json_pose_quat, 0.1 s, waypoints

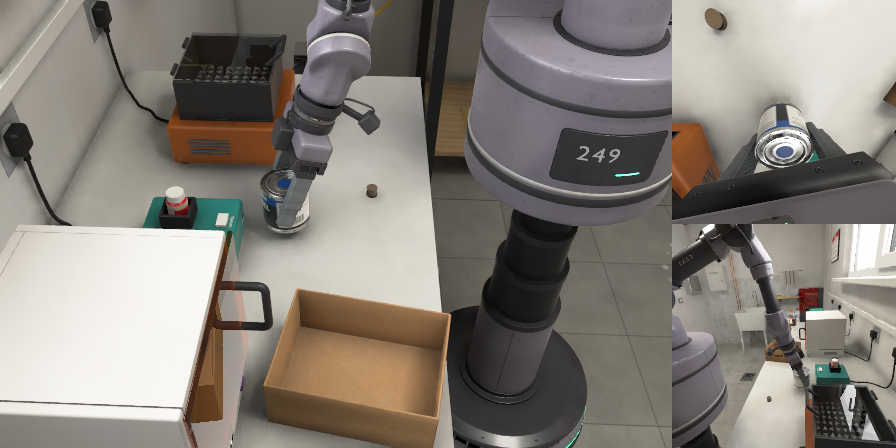R 167 -471 58, 9 -33 -94, 96 28 0, 73. Camera 914 -352 725, -72 -3 -69, -5 100 0
{"arm": {"position": [0.167, -0.471, 0.058], "rotation": [0.139, 0.591, 0.787, -0.106], "gripper": 0.073}}

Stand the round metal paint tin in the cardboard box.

{"arm": {"position": [0.196, -0.458, 0.113], "rotation": [0.139, 0.591, 0.787, -0.107], "gripper": 0.063}}
